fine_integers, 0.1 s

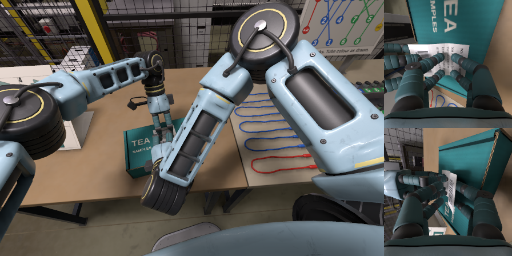R 398 -19 116, 82 -12 -56, -57 -8 -82, 17, tips 19 -16 131, 19 17 131, -19 16 131, -19 -16 131. L 458 -21 96, -45 0 -89, 89 0 -45, 11, tips 19 13 130, 19 -14 131, -19 -14 131, -19 13 131. Base. Camera 122 -20 564, 56 -16 -81, -28 -96 0
39776,-1919,11584,-16874,16613,-10229,1715,1862,-1597,13081,1857,1739,13069,-1857,1596,13064,-1857,-1644,13135,45806,-2055,9582,-19579,-19670,4691,1071,1858,1285,13045,1857,-1406,13093,-1857,-1389,13103,-1857,1264,13058,0,0,0

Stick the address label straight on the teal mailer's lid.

39856,-1936,11555,-16883,16618,-10222,1769,1862,-1636,13084,1857,1739,13169,-1857,1640,13061,-1857,-1633,13140,45719,-2013,8833,-19561,-19638,4716,2139,1858,2365,13342,1857,-1410,13111,-1857,-1424,13118,-1857,2327,13353,-3,6,-1
